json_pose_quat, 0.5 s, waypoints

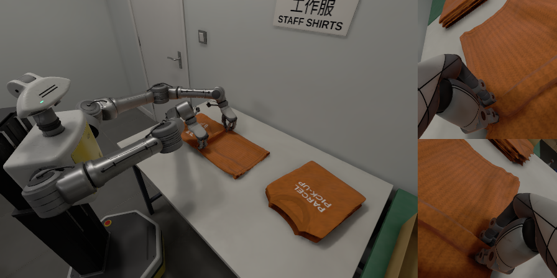R 613 192 36, 0 6 -100, 52 -85 -5, 3, tips 16 36 135, 25 55 136, 9 56 136, -11 52 132. L 799 305 34, -2 4 -100, -52 85 4, 1, tips 16 -38 135, 26 -54 136, 3 -55 136, -11 -51 132. Base. Camera 467 -680 792, 16 76 -63, 97 -22 -2
{"right": {"position": [0.613, 0.192, 0.036], "rotation": [0.027, -0.962, -0.270, -0.009], "gripper": 0.003, "thumb": [0.016, 0.036, 0.135], "index": [0.025, 0.055, 0.136], "middle": [0.009, 0.056, 0.136], "ring": [-0.011, 0.052, 0.132]}, "left": {"position": [0.799, 0.305, 0.034], "rotation": [0.007, 0.270, -0.963, -0.021], "gripper": 0.001, "thumb": [0.016, -0.038, 0.135], "index": [0.026, -0.054, 0.136], "middle": [0.003, -0.055, 0.136], "ring": [-0.011, -0.051, 0.132]}, "base": [0.000, 0.000, 0.000]}

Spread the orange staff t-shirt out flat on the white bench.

{"right": {"position": [0.603, 0.208, 0.068], "rotation": [0.067, -0.960, -0.271, 0.002], "gripper": 0.000, "thumb": [0.022, 0.081, 0.113], "index": [0.018, 0.030, 0.123], "middle": [0.005, 0.042, 0.128], "ring": [-0.011, 0.046, 0.129]}, "left": {"position": [0.789, 0.321, 0.066], "rotation": [0.017, 0.269, -0.961, -0.064], "gripper": 0.000, "thumb": [0.022, -0.081, 0.113], "index": [0.018, -0.030, 0.124], "middle": [0.005, -0.043, 0.129], "ring": [-0.011, -0.052, 0.132]}, "base": [0.000, 0.000, -0.001]}
